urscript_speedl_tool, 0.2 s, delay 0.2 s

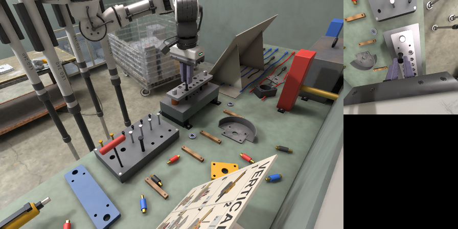R 37 331 619, 0 100 2, -73 -1 69, 15. Base. Camera 1343, -3 62 78, 100 5 0

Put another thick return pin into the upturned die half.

speedl(in_tool([0.000, 0.000, 0.032, 0.00, 0.00, 0.00]), a=5)
rq_move(232)
set_base([0.000, 0.000, 0.00])
